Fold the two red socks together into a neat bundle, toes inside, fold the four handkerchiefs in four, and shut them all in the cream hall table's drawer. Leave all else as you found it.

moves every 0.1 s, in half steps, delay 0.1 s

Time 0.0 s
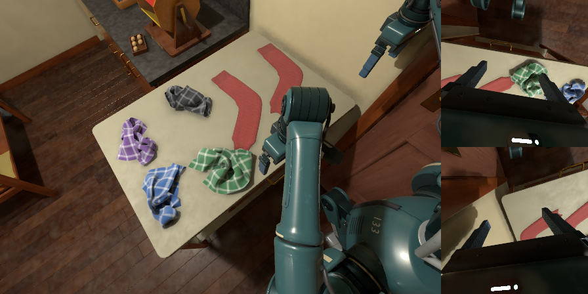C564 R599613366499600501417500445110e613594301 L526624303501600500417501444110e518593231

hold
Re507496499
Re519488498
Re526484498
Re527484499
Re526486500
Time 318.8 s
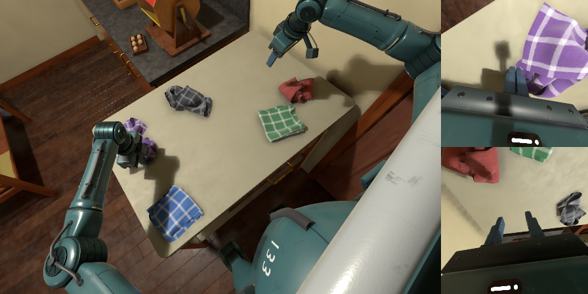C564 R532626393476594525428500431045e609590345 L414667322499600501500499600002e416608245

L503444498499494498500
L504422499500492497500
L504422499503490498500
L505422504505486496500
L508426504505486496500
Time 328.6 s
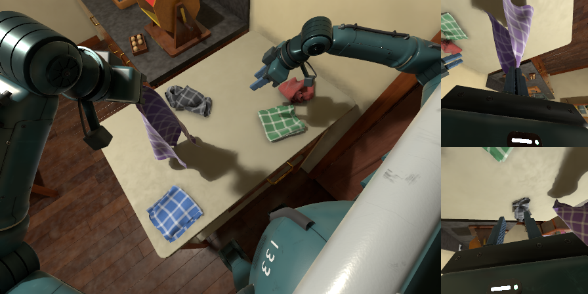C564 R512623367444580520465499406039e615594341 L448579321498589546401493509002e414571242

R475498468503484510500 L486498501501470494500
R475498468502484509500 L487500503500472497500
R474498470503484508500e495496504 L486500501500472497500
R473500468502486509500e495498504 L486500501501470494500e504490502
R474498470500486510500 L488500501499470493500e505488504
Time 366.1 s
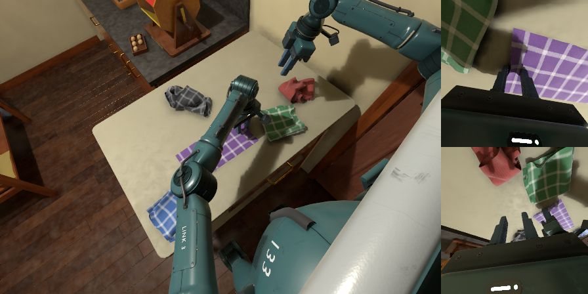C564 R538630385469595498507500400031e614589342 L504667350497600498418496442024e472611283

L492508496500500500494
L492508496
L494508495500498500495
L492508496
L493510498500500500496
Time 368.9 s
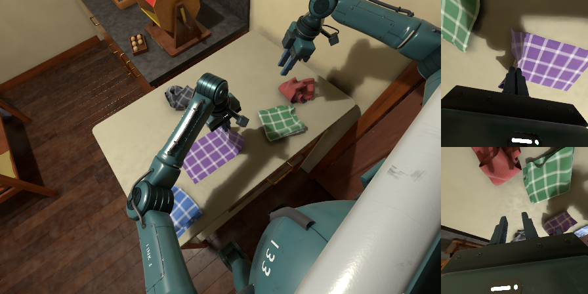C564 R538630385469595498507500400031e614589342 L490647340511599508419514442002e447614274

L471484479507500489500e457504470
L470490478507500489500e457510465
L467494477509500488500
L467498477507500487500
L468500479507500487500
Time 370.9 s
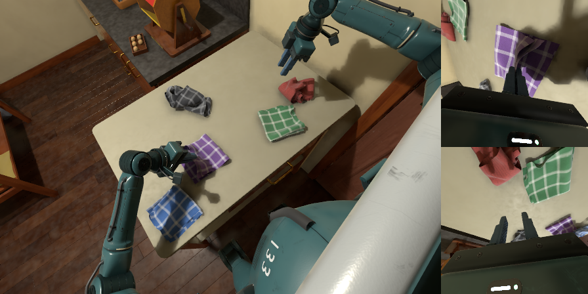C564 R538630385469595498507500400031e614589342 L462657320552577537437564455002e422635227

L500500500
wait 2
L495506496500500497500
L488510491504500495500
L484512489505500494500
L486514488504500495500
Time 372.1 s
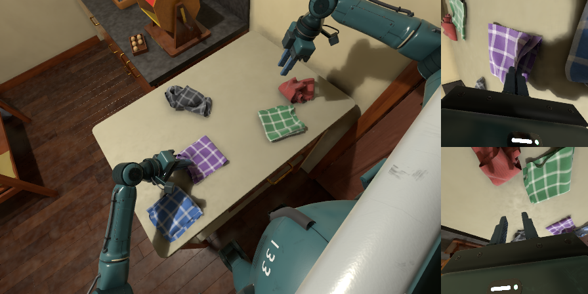C564 R538630385469595498507500400031e614589342 L457662316557572540441569458002e422636220

hold
hold
L500498500500500500510
L500496500500500500515
L501494502
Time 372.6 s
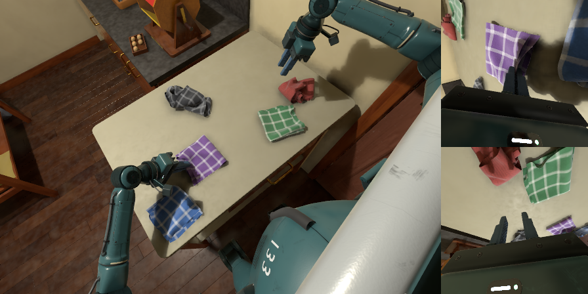C564 R538630385469595498507500400031e614589342 L456663315557571540442570458007e422637219

L501494502
hold
hold
hold
hold
L489500493500500503500
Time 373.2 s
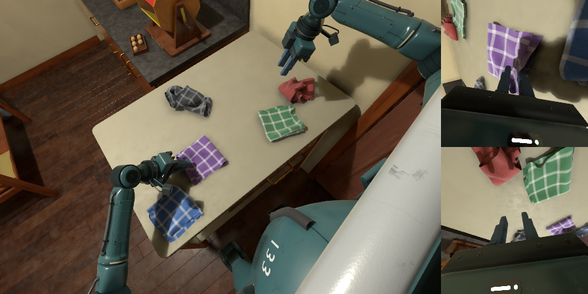C564 R538630385469595498507500400031e614589342 L456662316557571540442570458017e422636219

L478500484496500505500
L474498480493500508500
L475494481493500511500
L479488486491500515500
L484484489489500516503
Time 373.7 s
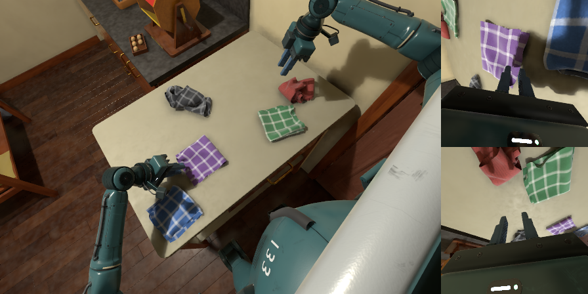C564 R538630385469595498507500400031e614589342 L450661311552577537437564455017e420634217

L489478493488500517500
L495474496488500517504
L497472500488500517500
L497476500488498514500
L499484498492500509500
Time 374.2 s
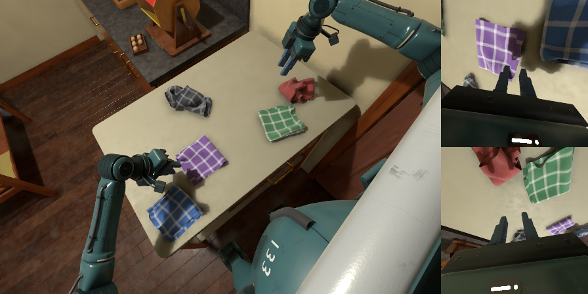C564 R538630385469595498507500400031e614589342 L448655310539588528428548449022e417628222

hold
L500500500500500500500
hold
L501500502500500503506
L513504507493500511500
L527508515485500519511
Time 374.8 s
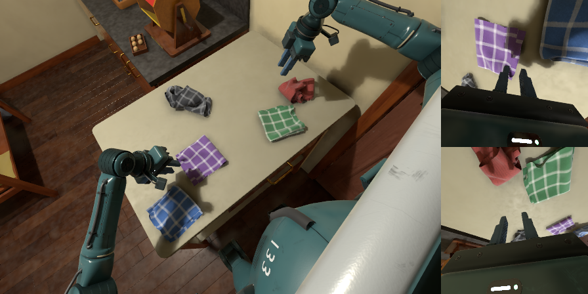C564 R537630385469595498507500400031e614589342 L448654310535590525427543447027e416627225

L532510521481500525500
L532510521481500528504
L529514518482498526500
L528518516486498524500
L527524515486500521500e524490550
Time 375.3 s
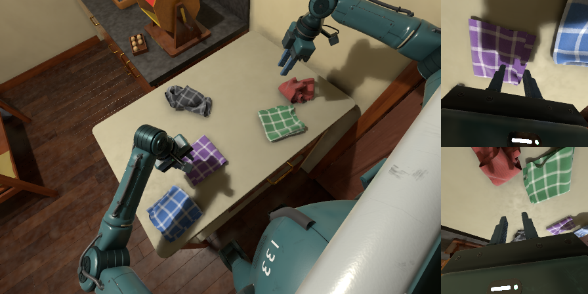C564 R538630385469595498507500400031e614589342 L457657315513599509420516442037e421624241

L525526513488500517503e520484545
L519532511490500513500e517492532
L512534506493500508500
L505522504498500504500
L501508502
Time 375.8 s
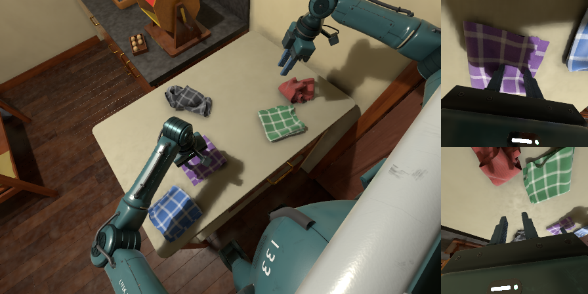C564 R538630385469595498507500400031e614589342 L462665318500600499419500442040e427623252

L500500500500500500500
hold
L500500500
L500504500
L500508500
L500508500
L500508500
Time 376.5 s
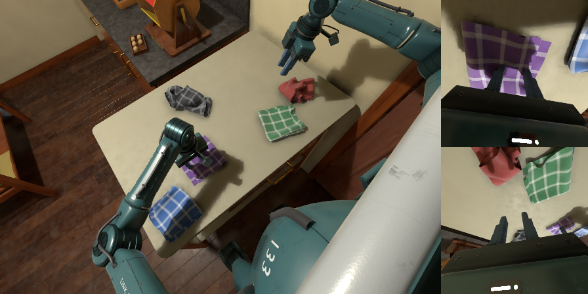C564 R538630385469595498507500400031e614589342 L462666318500600500419500442040e427623252

L500500500
hold
hold
hold
hold
hold
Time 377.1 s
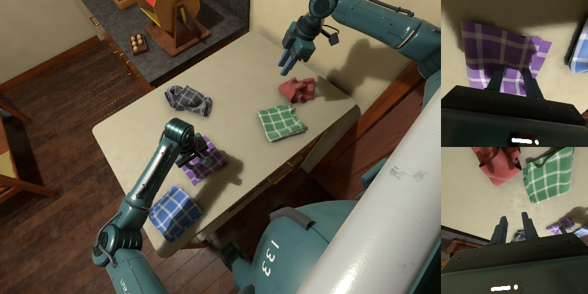C564 R538630385469595498507500400031e614589342 L462666318500600500419500442040e427623252

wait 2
L498502501
L487502510
L475502517
L469502522
L467502523
L467502516
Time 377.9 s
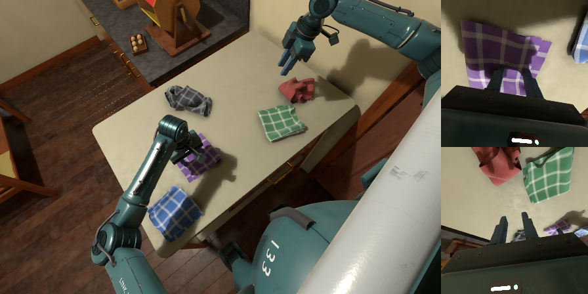C564 R538630385469595498507501400031e614589342 L456666321500600499419500442040e427622252

L466502509
L463502501
L461502495
L459502494
L459502494
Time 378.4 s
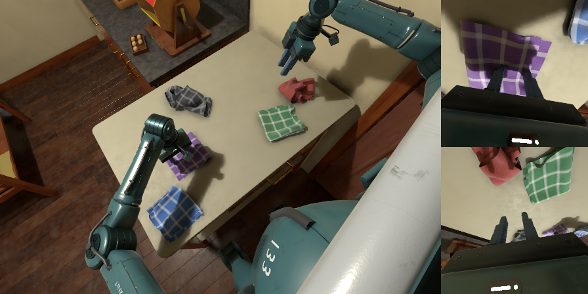C564 R538630385469595498507500400031e614589342 L447666322500600500419500442040e425621251

L463502491
L463502485
L465502481
L466502479
L467502480
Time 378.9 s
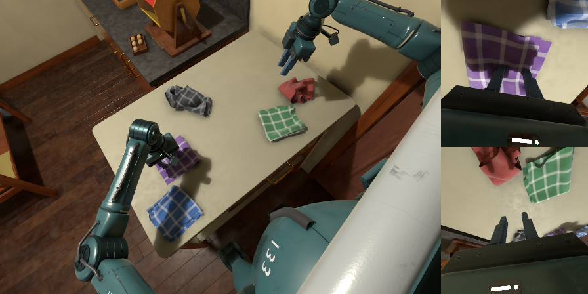C564 R538630385469595498507500400031e614589342 L437666319500600500419500442040e421620246

L467502480
L467502480
L467502480
L467504480498500501500
L467502480
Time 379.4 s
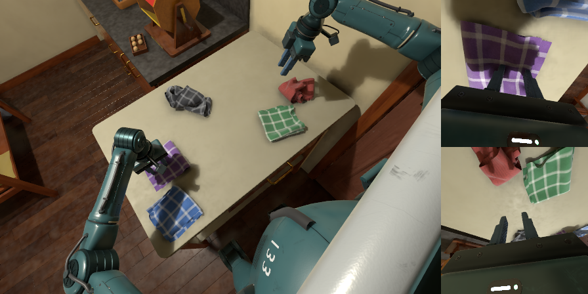C564 R538630385469595498507500400031e614589342 L428667314500600500419500442040e418619240

L467502480
L467502480
L467502480
L468502482
L481502489
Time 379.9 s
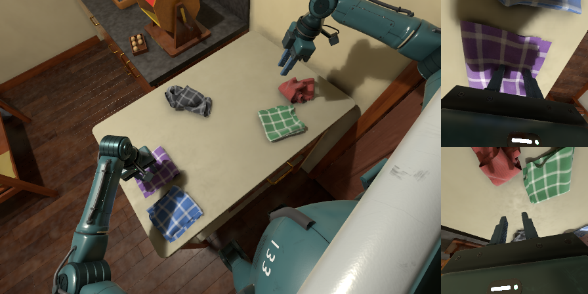C564 R538630385469595498507500400031e614589342 L420667308500600499419500442040e415618234

L494502495
hold
hold
L501470502
L505442506502504499500
L518438524506512501500
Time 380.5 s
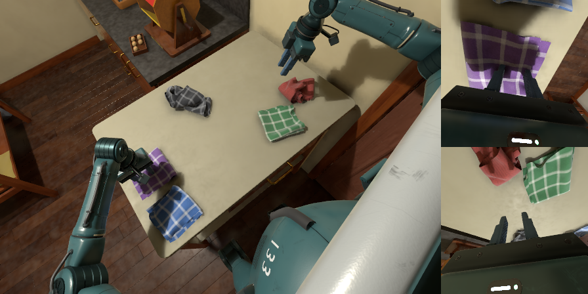C564 R538630385469595498507500400031e614589342 L418665307500600499419499442040e414617232

L535456541508522504500
L545466551508526504500
L546470556508528504500
L544472557509528505500
L544476557511528504500
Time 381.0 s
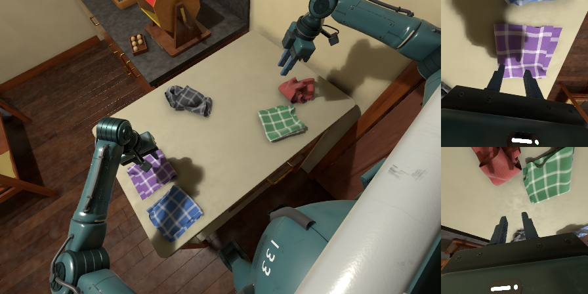C564 R538630385469595498507500400031e614589342 L427652318498600506409501458040e416613241

L544486560510528503500
L545494564510528503503
L546498566511528501500
L545498564511526501500e526490540
L543496565511526501500
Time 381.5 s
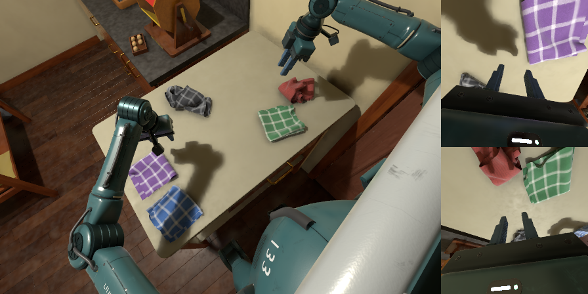C564 R538630385469595498507500400031e614589342 L439649335498599516401501484043e423612254

L543496565511528501500
L546496566511528501500
L541498559511524501500
L525500536508514501500
L507500512503506500500
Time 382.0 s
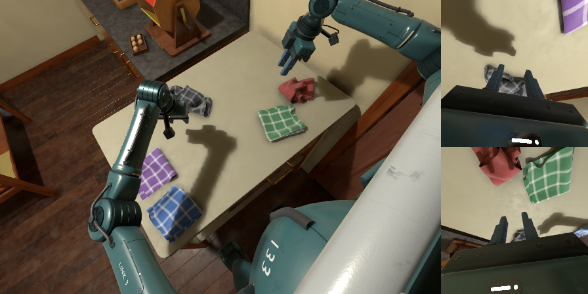C564 R538630385469595498507500400031e614589342 L451648352502597526400500509043e432609265

hold
hold
L514504517503496500497
L527508532504490499492
L532510538504490499500
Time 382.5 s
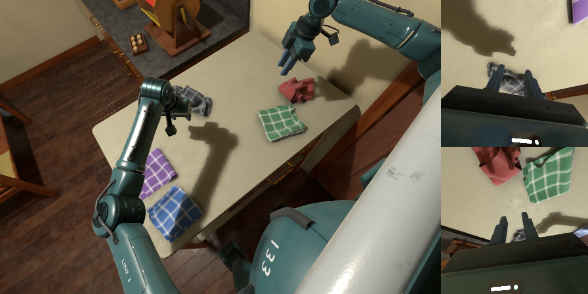C564 R537630385469595498507501400031e614589342 L453648355503596528401500510040e434609267

L529510538504490499495
L529512538504490499500
L531512537506490501500
L528518536506490501500
L523524533504492499496
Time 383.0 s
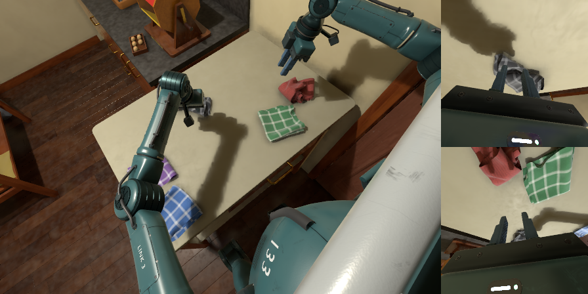C564 R538630385469595498507500400031e614589342 L461651365500595532400500500030e444608275

L521532530503492500500
L518534526503492500500
L512540519
L505542509
L500530503
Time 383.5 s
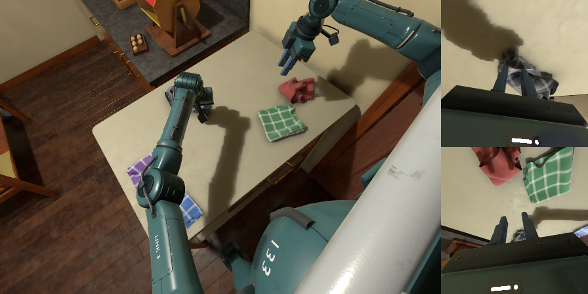C564 R538630385469595498507500400031e614589342 L466660373498594534400500493026e455609280

hold
L500500500
hold
hold
L500504500
L500508500
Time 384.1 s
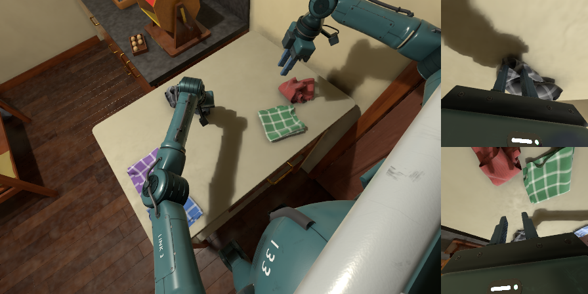C564 R538630385469595498507500400031e614589342 L467664373498594534400500493026e456611280

L500508500
L500508500
L500508500
L500510500
L500510500
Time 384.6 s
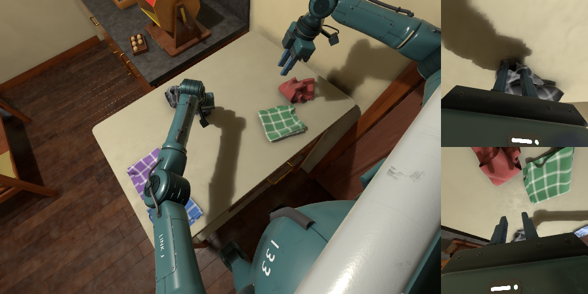C564 R538630385469595498507500400031e614589342 L466666373498594534400500493026e457611280

L500500500
hold
hold
hold
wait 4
L500502497
